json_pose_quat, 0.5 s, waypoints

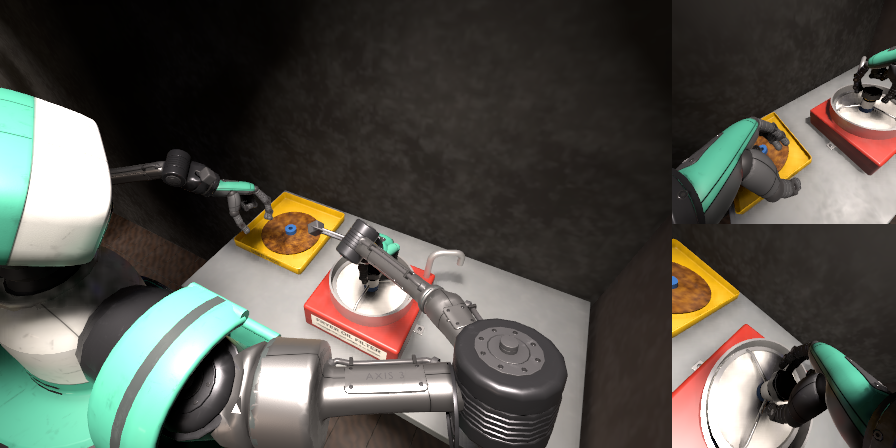R 451 -221 159, 0 -2 -100, 100 0 0, 54, tips 15 12 124, 24 81 126, 7 81 126, -10 40 65, -21 39 59. L 418 81 207, -10 -40 -91, -97 25 0, 51, tips 15 -14 125, 23 -80 126, 7 -80 125, -10 -40 66, -21 -39 60. Base. Camera -40 -416 804, 63 37 -69, 48 -87 -2
{"right": {"position": [0.451, -0.221, 0.159], "rotation": [0.006, 0.706, 0.708, -0.006], "gripper": 0.054, "thumb": [0.015, 0.012, 0.124], "index": [0.024, 0.081, 0.126], "middle": [0.007, 0.081, 0.126], "ring": [-0.010, 0.040, 0.065], "little": [-0.021, 0.039, 0.059]}, "left": {"position": [0.418, 0.081, 0.207], "rotation": [0.168, 0.598, -0.773, 0.129], "gripper": 0.051, "thumb": [0.015, -0.014, 0.125], "index": [0.023, -0.080, 0.126], "middle": [0.007, -0.080, 0.125], "ring": [-0.010, -0.040, 0.066], "little": [-0.021, -0.039, 0.060]}, "base": [0.000, 0.000, 0.000]}

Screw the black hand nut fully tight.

{"right": {"position": [0.450, -0.223, 0.158], "rotation": [0.004, 0.384, 0.923, -0.003], "thumb": [0.015, 0.011, 0.124], "index": [0.024, 0.082, 0.126], "ring": [-0.010, 0.040, 0.066], "little": [-0.021, 0.039, 0.060]}, "left": {"position": [0.418, 0.081, 0.206], "rotation": [0.167, 0.598, -0.773, 0.126], "ring": [-0.010, -0.040, 0.065], "little": [-0.022, -0.040, 0.059]}, "base": [0.000, 0.000, -0.001]}
